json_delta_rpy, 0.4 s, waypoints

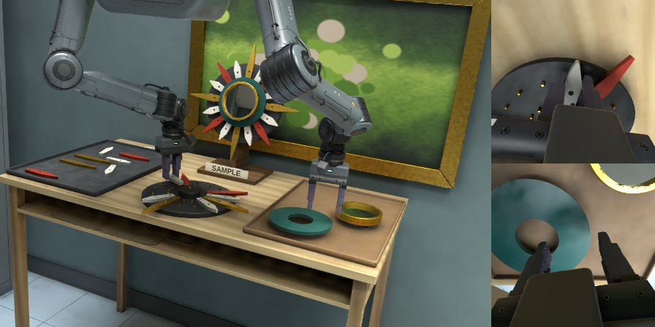R 135 -440 877, 0 0 -100, 21 -98 0, 65. L 190 72 845, 0 0 -100, 87 -49 0, 23. Base. Camera -1137 -743 1358, 88 38 -28, 41 -91 9

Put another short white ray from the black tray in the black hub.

{"right": {"position": {"x": -0.1, "y": -0.1, "z": 0.0}}, "left": {"position": {"x": 1.1, "y": 1.1, "z": -5.7}, "grip": 0.14}, "base": {"forward": -0.1, "left": 0.0, "turn_left": 0.0}}
